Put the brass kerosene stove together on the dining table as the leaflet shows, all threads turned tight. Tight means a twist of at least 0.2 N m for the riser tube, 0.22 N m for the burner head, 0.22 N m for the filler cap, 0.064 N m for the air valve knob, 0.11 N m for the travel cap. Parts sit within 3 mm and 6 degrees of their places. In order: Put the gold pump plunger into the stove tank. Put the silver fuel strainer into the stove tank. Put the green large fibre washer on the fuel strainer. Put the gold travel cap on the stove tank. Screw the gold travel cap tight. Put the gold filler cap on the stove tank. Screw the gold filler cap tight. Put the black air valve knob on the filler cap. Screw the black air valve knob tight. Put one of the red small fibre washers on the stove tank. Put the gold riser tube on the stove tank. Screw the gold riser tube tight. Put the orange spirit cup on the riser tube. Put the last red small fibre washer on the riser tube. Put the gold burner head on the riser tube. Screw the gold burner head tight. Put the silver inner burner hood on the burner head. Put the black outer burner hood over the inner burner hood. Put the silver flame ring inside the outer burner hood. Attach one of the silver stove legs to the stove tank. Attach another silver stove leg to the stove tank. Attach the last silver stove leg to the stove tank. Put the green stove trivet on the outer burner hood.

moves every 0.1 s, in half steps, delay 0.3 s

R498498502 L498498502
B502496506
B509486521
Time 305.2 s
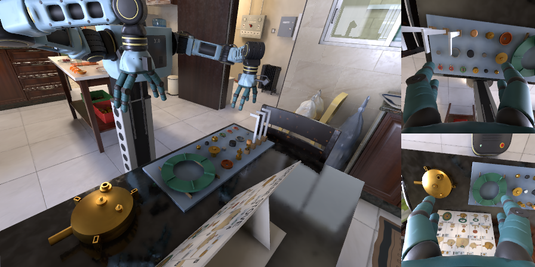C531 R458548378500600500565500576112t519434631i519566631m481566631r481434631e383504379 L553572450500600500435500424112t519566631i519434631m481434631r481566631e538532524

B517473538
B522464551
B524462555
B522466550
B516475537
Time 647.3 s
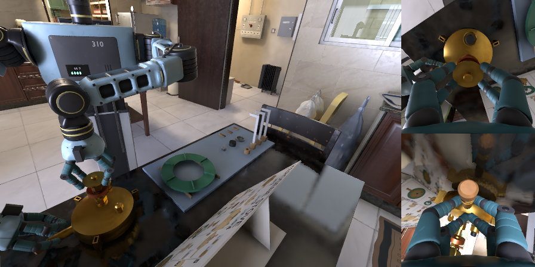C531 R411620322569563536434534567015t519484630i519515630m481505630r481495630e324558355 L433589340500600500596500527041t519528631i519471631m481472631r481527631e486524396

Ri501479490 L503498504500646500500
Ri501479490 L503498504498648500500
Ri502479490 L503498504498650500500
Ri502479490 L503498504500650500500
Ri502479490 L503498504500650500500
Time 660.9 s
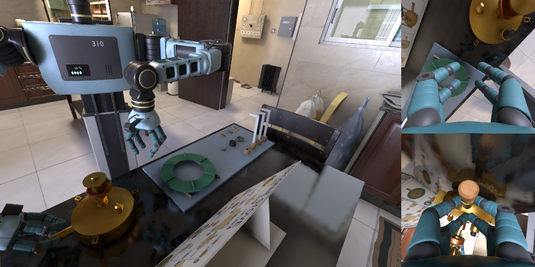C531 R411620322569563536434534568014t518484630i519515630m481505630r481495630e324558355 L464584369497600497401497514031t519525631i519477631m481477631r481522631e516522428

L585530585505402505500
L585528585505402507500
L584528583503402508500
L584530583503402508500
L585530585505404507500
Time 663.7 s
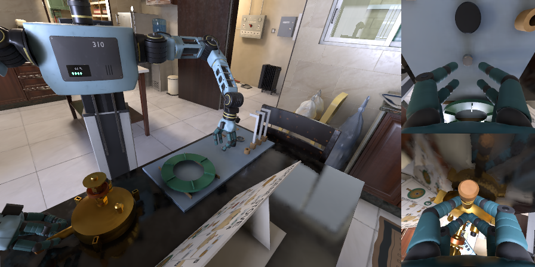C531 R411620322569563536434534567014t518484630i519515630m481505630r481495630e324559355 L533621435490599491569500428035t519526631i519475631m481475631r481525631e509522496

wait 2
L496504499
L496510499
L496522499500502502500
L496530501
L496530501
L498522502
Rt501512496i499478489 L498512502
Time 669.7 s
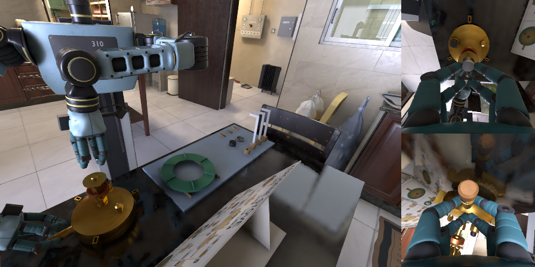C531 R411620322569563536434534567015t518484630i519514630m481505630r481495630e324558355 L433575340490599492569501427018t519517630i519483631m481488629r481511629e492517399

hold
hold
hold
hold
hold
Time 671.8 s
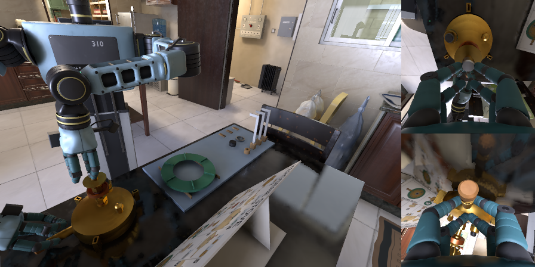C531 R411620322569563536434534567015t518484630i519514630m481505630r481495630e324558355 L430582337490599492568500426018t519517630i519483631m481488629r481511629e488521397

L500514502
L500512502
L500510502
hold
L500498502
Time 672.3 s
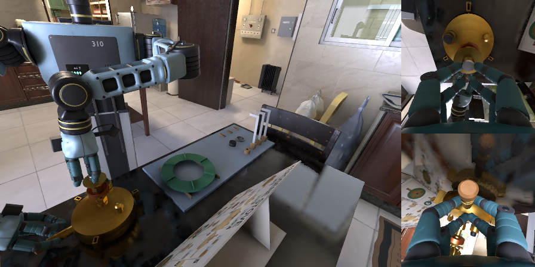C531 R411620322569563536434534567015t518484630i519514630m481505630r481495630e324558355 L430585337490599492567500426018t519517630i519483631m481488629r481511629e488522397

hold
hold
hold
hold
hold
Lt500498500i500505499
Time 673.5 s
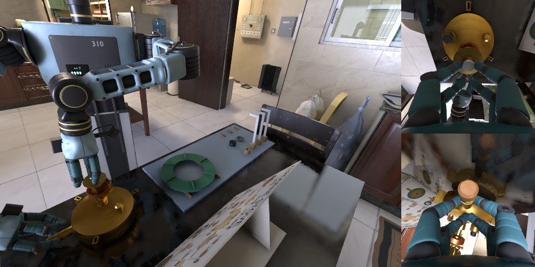C531 R411620322569563536434534567015t518484630i519514630m481505630r481495630e324558355 L430586337490599492567500426021t519519631i519482631m481488629r481512629e488522397

Li500499500m500495501r500506501
Lm500497501
hold
Lm500498500r500502500
hold
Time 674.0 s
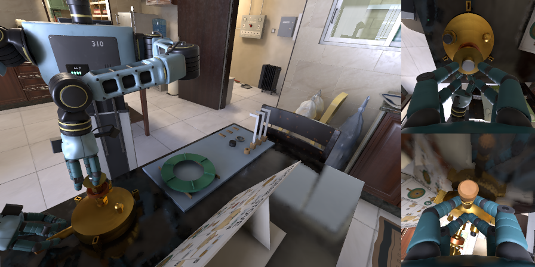C531 R411620322569563536434534567015t518484630i519514630m481505630r481495630e324558355 L430586337490599492567500426031t519524631i519477631m481478631r481522631e488522397

Lm500499500r500501500
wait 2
L503490504
L503478504t500501500i500498500m500499500r500501500
L517462518t500504500i500495500m500496500r500505500
L538452539
L568454567t500503500
L595464590502500498500m500498500
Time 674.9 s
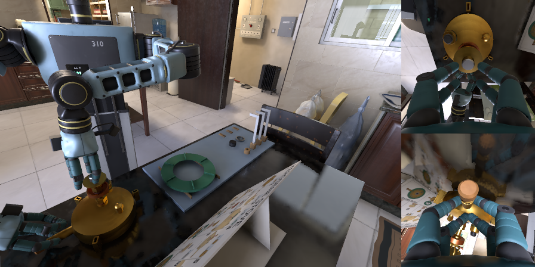C531 R411620322569563536434534567015t518484630i519514630m481505630r481495630e324558355 L430584337490599492567500426032t519524631i519476631m481476631r481524631e488522397

L612480606
L619492615504500497500
L619504617506500497500
L620512619506498497500
L619518617506498497500
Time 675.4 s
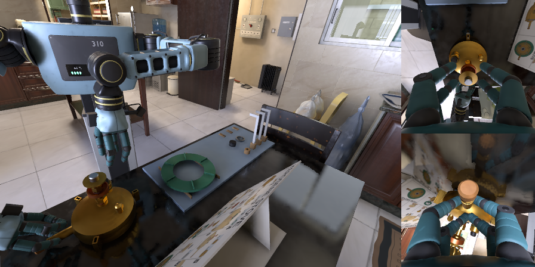C531 R411620322569563536434534567015t518484630i519514630m481505630r481495630e324558355 L446576353491599491567499426040t519528631i519472631m481472631r481528631e503518409

L619520617505500495500
L619524617505500495500
L617526617507500495500
L617530617
L617534617505498495500
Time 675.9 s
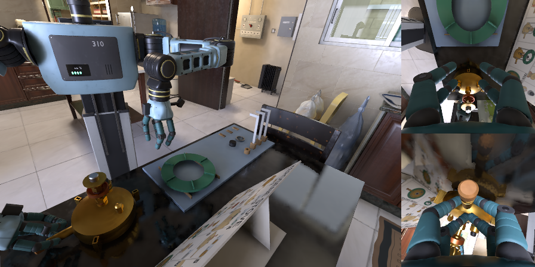C531 R411620322569563536434534568015t518484630i519514630m481505630r481495630e324558355 L472579377493599492568499426040t519528631i519472631m481472631r481528631e520520439

L617536615505498495500
L617538615505498495500
Re504502499 L615540615505500495500e451506624
L615544615505500495500
L615546613
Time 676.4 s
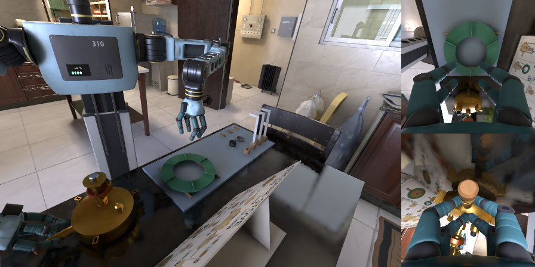C531 R411620322569563536434534567015t518484630i519514630m481505630r481495630e324559355 L496586400495600495568500427040t519528631i519472631m481472631r481528631e520522474

L613550614505498495500
L613554614e454496559
L613558614e464500543
L610564610503500495500e474502530
L608570608503500494500e484500516
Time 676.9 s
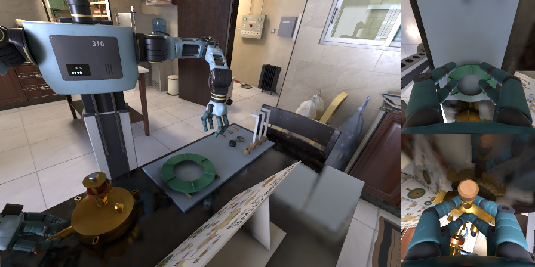C531 R411620322569563536434534567015t518484630i519514630m481505630r481495630e324559355 L520595423497600498569501427040t519528631i519472631m481472631r481528631e509522497

L596578598e498504500
L580582582
L557576559
L531562536
L513540518
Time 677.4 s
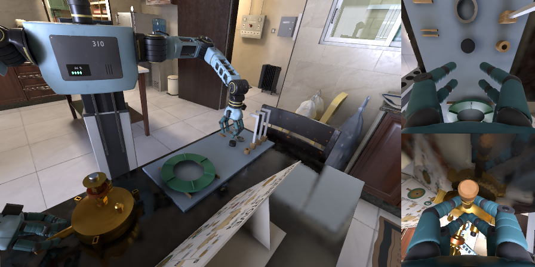C531 R411620322569563536434534567015t518484630i519514630m481505630r481495630e324559355 L543610445498600499569500428040t519528631i519472631m481472631r481528631e504523503

L503520508
L499506504502500498500
hold
hold
hold
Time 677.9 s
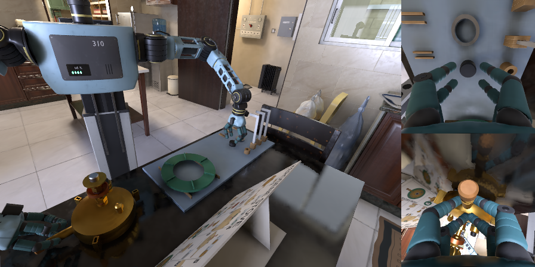C531 R411620322569563536434534568015t518484630i519514630m481505630r481495630e324559355 L548620451499600499569500427040t519528631i519472631m481472631r481528631e506523499

hold
L498500500
L496500499
hold
hold
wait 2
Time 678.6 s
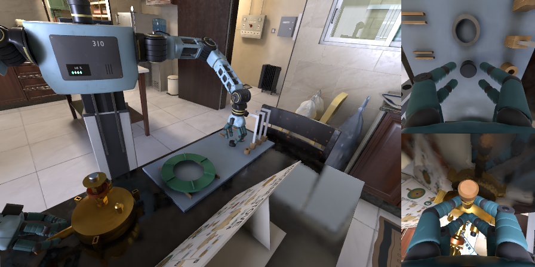C531 R411620322569563536434534567015t518484630i519514630m481505630r481495630e324559355 L548621450500600500569500428040t519528631i519472631m481472631r481528631e507523499

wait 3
L498504500
L498510500
L498520500
L498528500
L498528500
L498522502
L498512502
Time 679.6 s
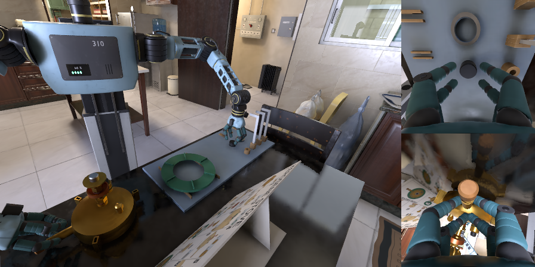C531 R411620322569563536434534567015t518484630i519514630m481505630r481495630e324559355 L548622450500600500569500427040t519528631i519472631m481472631r481528631e507523498

hold
hold
Lt500494500i500506500m500506500r500494500
Lt500498500i500503500m500502500r500498500
Lt500495499i500508498m500508498r500493498
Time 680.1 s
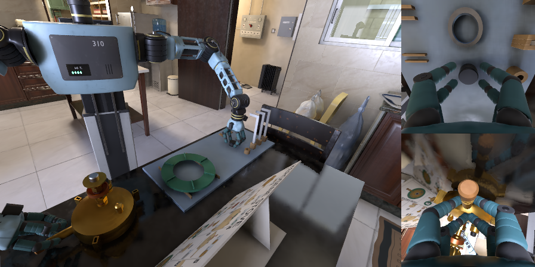C531 R411620322569563536434534568015t518484630i519514630m481505630r481495630e324559355 L548627450500600500569500428040t519528631i519472631m481472631r481528631e509524496

Lt500495500i500505500m500505500r500495500
Li500505500
Lt500496501i500503501m500503501r500497501
Lt500497500i500504500m500504500r500496500
Li500502500m500502500r500498500
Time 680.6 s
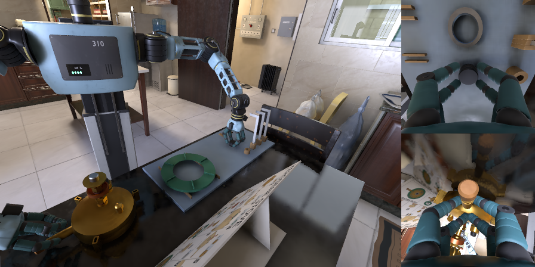C531 R411620322569563536434534567015t518484630i519514630m481505630r481495630e324559355 L548627450500600500569500428026t519521631i519479631m481479630r481522630e509524496

Lt500495498i500508498m500508498r500493498
Lt500498500i500502500m500502500r500498500
Lt500496499i500506498m500506498r500494498
Lt500496499i500506498m500506498r500494498
Lt500495499i500507498m500507498r500493498
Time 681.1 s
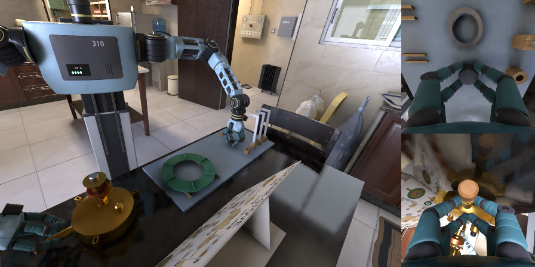C531 R411620322569563536434534567015t518484630i519514630m481505630r481495630e324559355 L548627450500600500569500428016t519516630i519484630m481484630r481517630e509524496

hold
Lt500496499
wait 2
L498488500
L496474499
L486452488e481500525
L470434474
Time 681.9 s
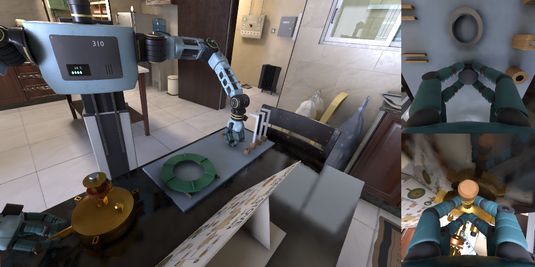C531 R411620322569563536434534567015t518484630i519514630m481505630r481495630e324559355 L548627450500600500569500428013t519515631i519486630m481485630r481515630e509524496

L449426453
L428426435
L414432421
L408438416e509500489
L403444413e519506475
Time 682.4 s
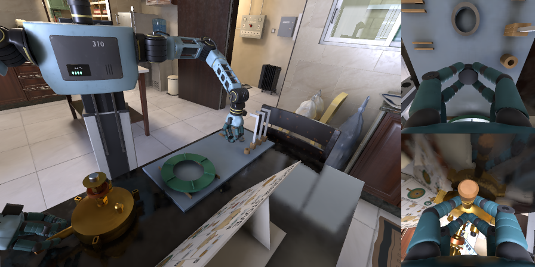C531 R411620322569563536434534567015t518484630i519514630m481505630r481495630e324559355 L544617446500600500569500428013t519515631i519486630m481485630r481515630e506523501

L401448411e527508464
L400450409
L400452409
L400454407
L398456407
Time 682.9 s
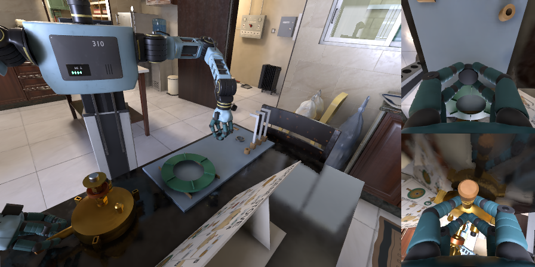C531 R411620322569563536434534567015t518484630i519514630m481505630r481495630e324559355 L525604428501600500569500428013t519515631i519486630m481485630r481515630e507523498

L398458409
Rt501513495i499478489 L400458409
Ri499478489 L398458409
Ri499478489 L400458409e527488363
L398458409e513484359
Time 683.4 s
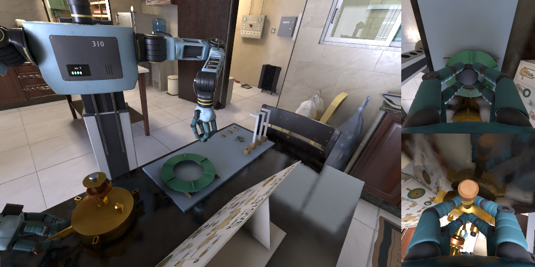C531 R411620322569563536434534567015t518484630i519514630m481505630r481495630e324559355 L505594408501600500569500428013t519515631i519486630m481485630r481515630e517523482

L400460409500502500500e502476356
L400460409
L400458407
L398458407
L398460409
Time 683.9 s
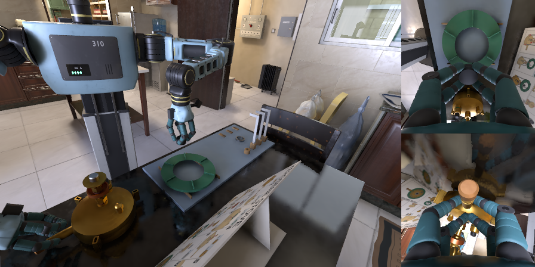C531 R411620322569563536434534567014t519484630i519515630m481505630r481495630e324559355 L484586389501600501569500427013t519515631i519486630m481485630r481515630e522521454

L398462409
L398464407
L398468407
L398470405
L398478405
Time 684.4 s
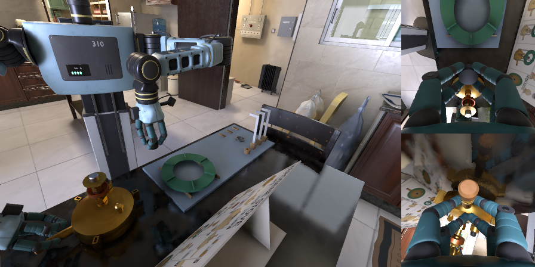C531 R411620322569563536434534567015t519484630i519515630m481505630r481495630e324559355 L463578369501600501568500427013t519515631i519486630m481485630r481515630e514517424

L400488409
L414512421
L433532439
L461542463
L484538484
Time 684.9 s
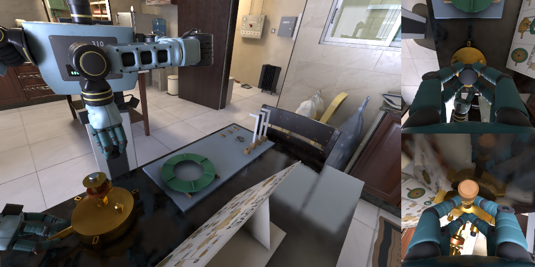C531 R411620322569563536434534567015t519484630i519514630m481505630r481495630e324559355 L442572349501600502568501427013t519515631i519486630m481485630r481515630e495515402

L497526496
hold
L502504502498502500500
hold
hold
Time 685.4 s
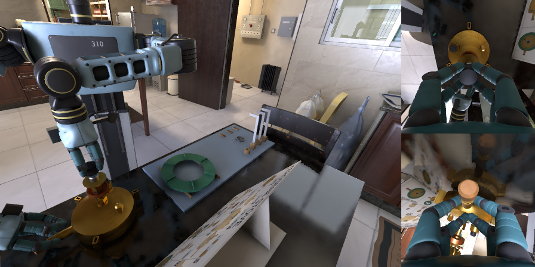C531 R411620322569563536434534567015t519484630i519514630m481505630r481495630e324559355 L433579340501600501568501427013t519515631i519486630m481485630r481515630e485518395

hold
hold
hold
hold
L503498504
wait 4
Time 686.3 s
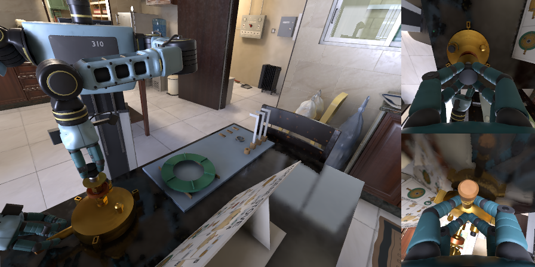C531 R411620322569563536434534567015t519484630i519514630m481505630r481495630e324559355 L433580340500600500568500426013t519515631i519486630m481485630r481515630e486519395

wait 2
L500500502
L500504502
L501508504
L501510504
L501510504
Rt499513495i501478489 L500512502
Ri501478489 L500512502
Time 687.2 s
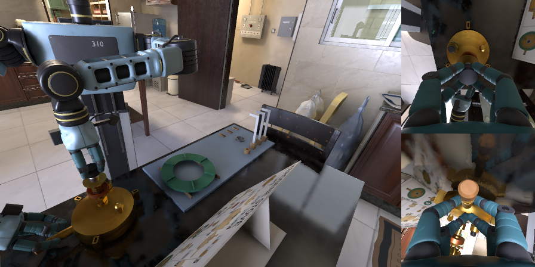C531 R411620322569563536434534567015t519484630i519514630m481505630r481495630e324559355 L433580340500600500568500426013t519515631i519486630m481485630r481515630e486519395

Ri501478489 L500512502
Ri501478489 L501512504
Ri501478489 L501512504t499495498i501506498m501505498r501495499
Ri501478489 L501514504
Ri501478489 L500512502
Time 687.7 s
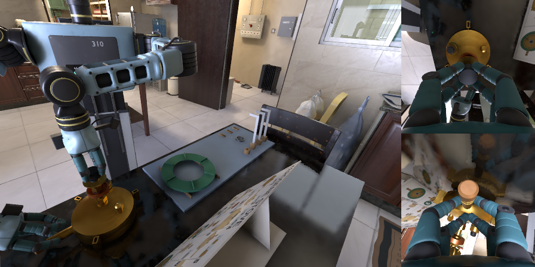C531 R411620322569563536434534567015t518484630i519514630m481505630r481495630e324559355 L433583340500600500568500426013t519515631i519486630m481485630r481515630e486520395

Ri501478489 L500510502
Ri501478489
Ri501478489 L500498502
Ri501478489
Ri501478489
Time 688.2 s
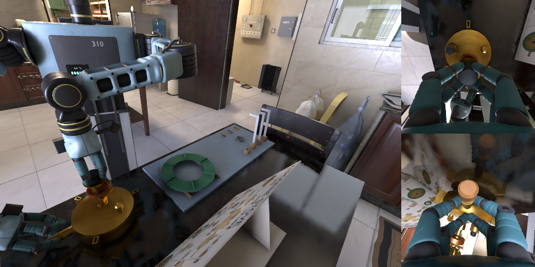C531 R411620322569563536434534567015t518484630i519514630m481505630r481495630e324559355 L433586340500600500568500426012t518514630i519486630m481485630r481515630e486521395

Ri501478489
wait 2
Lt500497498i501505498r501496498
Lt500498499i500502499m500502499r500498499
Lt500501500i500499500m500499500r500501500
Lt500502500i500497500m500497500r500503500
Lt500505500i500496500m500496500r500505500
Li500496500m500496500
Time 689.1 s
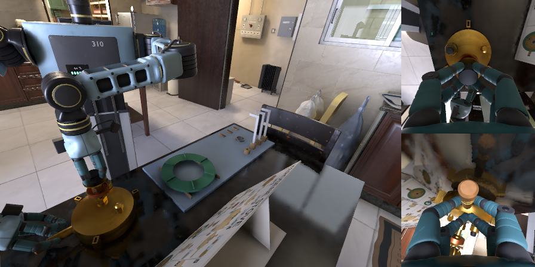C531 R411620322569563536434534567015t518484630i519514630m481505630r481495630e324559355 L433585340500600500568500426013t518514630i519485630m481485630r481515630e485521395

hold
Lt500502500i500497500
Lt500502501m500498501r500501501
Lt500502501r500501501
hold
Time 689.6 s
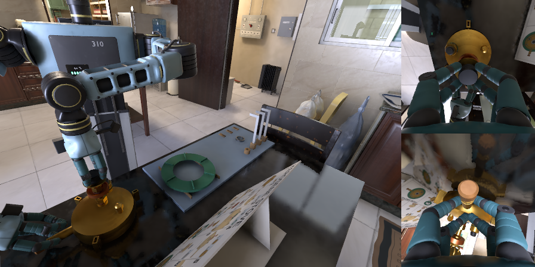C531 R411620322569563536434534567015t518484630i519514630m481505630r481495630e324559355 L433585340500600500568500426024t519520630i519480631m481480630r481520630e485521395

Li500499500r500501500
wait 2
L501486504
L507470505t500506500i500494500m500494500r500506500
L528452514500498500500t500517500i500483500m500483500r500517500
L558442526500496500500
L597448543498492500500t500511500i500488500
L627460559496488501500
L643476573494482499500
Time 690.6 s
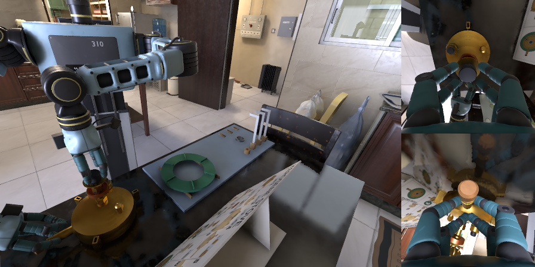C531 R411620322569563536434534567015t518484630i519514630m481505630r481495630e324559355 L435582341500600500568500427039t519528631i519473631m481473631r481527631e487520396

L649486582494480499500
L646494589494478499500
L642500593494476499500
L639504598494476499500
L635506602494474501500
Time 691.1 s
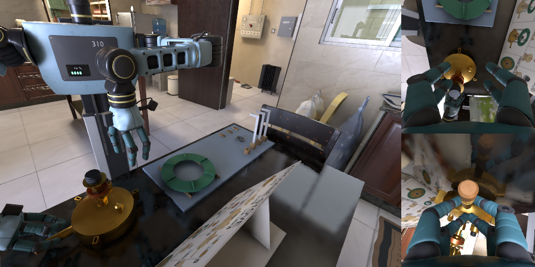C531 R411620322569563536434534567014t518484630i519514630m481505630r481495630e324559355 L459574352500600496574497433061t519539631i519461631m481462631r481538631e507516414

L630508609494474501500
L625508616492472501500
L618508623492472501500
L613508630492472501500
L606510635492472501500
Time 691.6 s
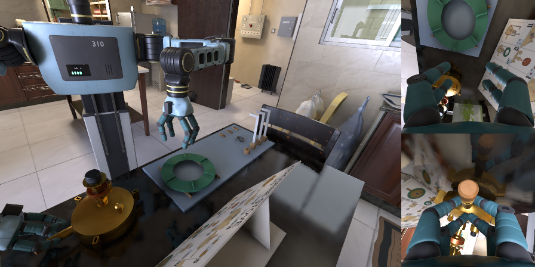C531 R411620322569563536434534567014t518484630i519514630m481505630r481495630e324559355 L488574372501599490585494448061t519539631i519461631m481462631r481539631e521519447

L598510640492470501500e434518667
L591512643490470503500e419520655
L585514648490470503500e403522645
L581518648490472503500e393520630
L578520653490472503500e390520606
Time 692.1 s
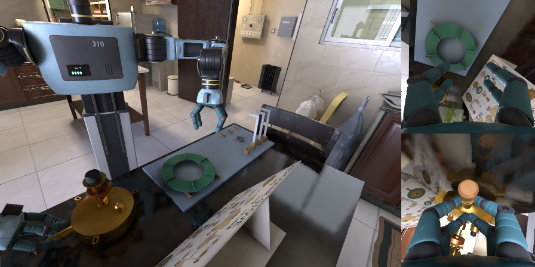C531 R411620322569563536434534567014t518484630i519514630m481505630r481495630e324559355 L512576399502598483594492467061t519539631i519461631m481462631r481539631e516522485

L574526651491472505500e393514588
L572532652491474505500e400514568
L573542649493474505500e416514550
L575552645492476503500e434518533
L577570631492476503500e464520515
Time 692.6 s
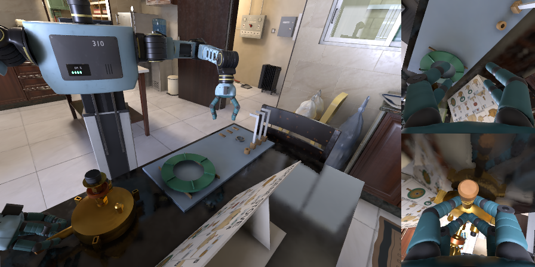C531 R411620322569563536434534567014t518484630i519514630m481505630r481495630e324559355 L529580429503597475599494487061t519539631i519461631m481462631r481539631e494526511

L579588614493478505500e490526501
L582608583495478505500e520530485
L582624549494482503500e544538470
L573624514496486501500e559540457
L561612491498490500500e562538451
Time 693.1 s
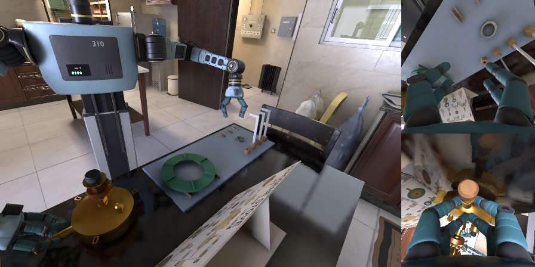C531 R411620322569563536434534567014t518484630i519514630m481505630r481495630e324559355 L545592457503595469600498505061t519539631i519461631m481462631r481539631e481531518

L540584484
L525558488502496498500
L509532495
hold
hold
